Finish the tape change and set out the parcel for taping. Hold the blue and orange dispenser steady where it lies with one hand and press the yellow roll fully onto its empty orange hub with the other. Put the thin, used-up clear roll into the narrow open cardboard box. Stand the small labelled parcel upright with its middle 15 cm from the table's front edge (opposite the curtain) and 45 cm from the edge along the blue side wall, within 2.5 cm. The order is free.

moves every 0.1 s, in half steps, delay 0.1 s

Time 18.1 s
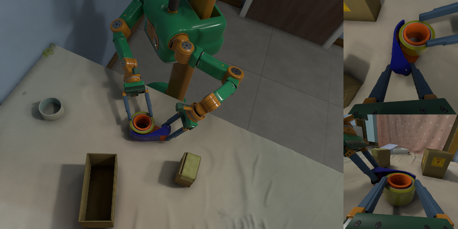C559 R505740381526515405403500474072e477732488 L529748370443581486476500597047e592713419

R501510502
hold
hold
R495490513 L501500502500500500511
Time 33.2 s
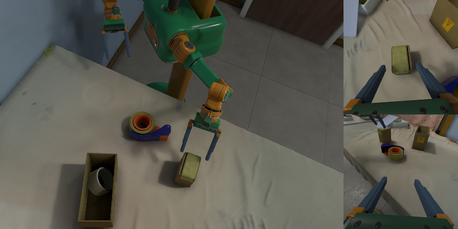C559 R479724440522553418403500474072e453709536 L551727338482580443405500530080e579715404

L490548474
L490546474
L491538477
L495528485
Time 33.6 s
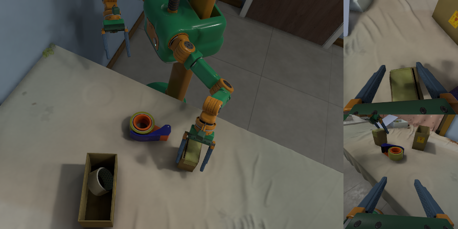C559 R479724440522553418403500474072e453709536 L549737332482580443405500531080e580716405

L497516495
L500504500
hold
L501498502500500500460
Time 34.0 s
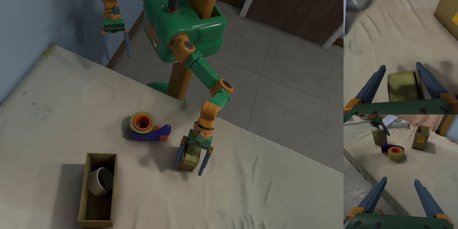C559 R479724440522553418403500474072e453709536 L549739331482580443405500531080e580716405

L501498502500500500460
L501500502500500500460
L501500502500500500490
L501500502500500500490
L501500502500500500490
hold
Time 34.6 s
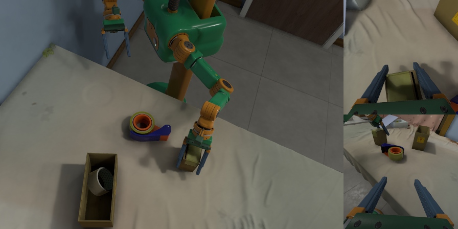C559 R479724440522553418403500474072e453709536 L548739331482580443405501531065e580716405

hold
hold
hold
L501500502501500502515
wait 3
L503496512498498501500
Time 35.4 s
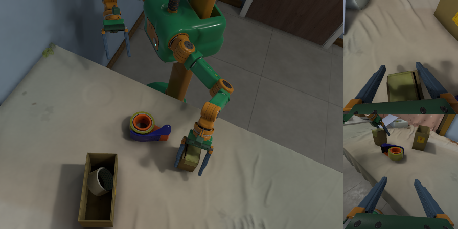C559 R479724440522553418403500474072e453709536 L548739331481580443405500531080e580716405

L508498527498496501500
L510500540500494500500
L513500549500492500500
L512500548500492500500e520514524
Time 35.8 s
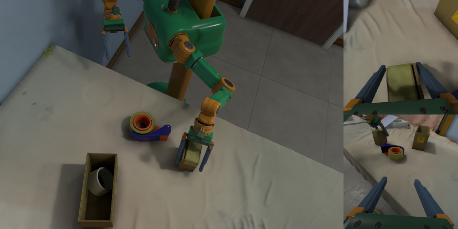C559 R479724440522553418403500474072e453709536 L550739337484580442404500527080e585718409

L512500539503494501500e512516516
L508500525503496501500
hold
hold
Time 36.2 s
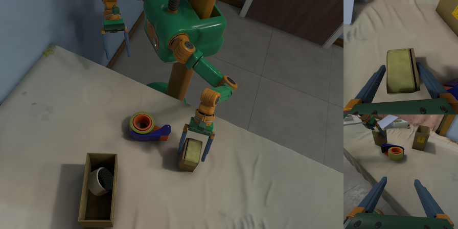C559 R479724440522553418403500474072e453709536 L552739344486579441403500523080e587720412

L501500502502500499460
L502500504500500500460
L502498504500500500460
L501498502500500500460
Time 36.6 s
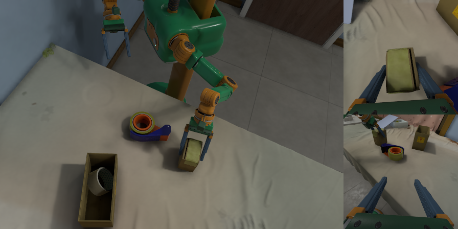C559 R479724440522553418403500474072e453709536 L552739344486580441403500523064e586720412

L501498502500500500490
L499498503500500500490
L499498503500500500490
hold
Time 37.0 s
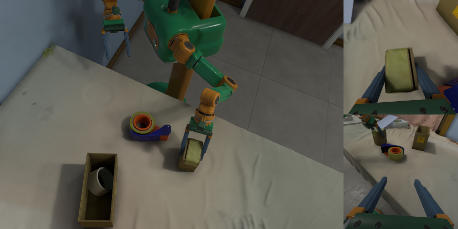C559 R479724440522553418403500474072e453709536 L552739344487580442403500523064e586719412

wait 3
L501474502
L501448502
L500422504
Re501500497 L494408510497504499500e476456474
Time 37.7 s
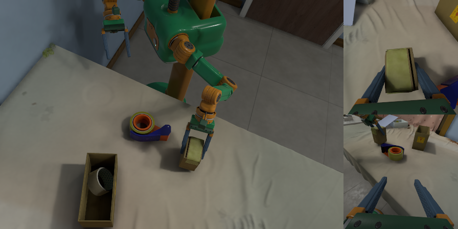C559 R479724440522553418403500474072e453709536 L552731344486581442403500523064e583715408

Re500500500 L469430528497518499500e488460488
L445460546497530499500e502474504
L436482555498536501500e510482511
L433494559501538502500e510486511
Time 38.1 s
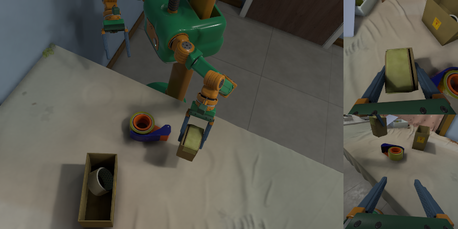C559 R479724440522553418403500474072e453709536 L544718351478580444407501538064e582709407

L434500561503540501500e510488511
L434500561503540501500e506486508
L432500561503540501500
L433500563501540502500
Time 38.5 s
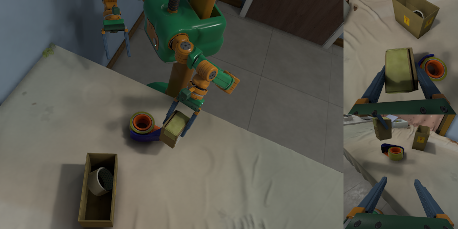C559 R479724440522553418403500474072e453709536 L529718363463580453422501562064e583706408

L433500563501540502500
L435500562503540501500
L435500562503540501500
L435500564501540502500
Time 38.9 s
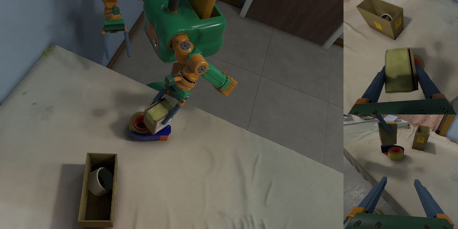C559 R479724440522553418403500474072e453709536 L515718376451580466443501582064e578706403

L435498564501540502500
L435498564501538502500
L435498564501538502500
L437500563501540502500
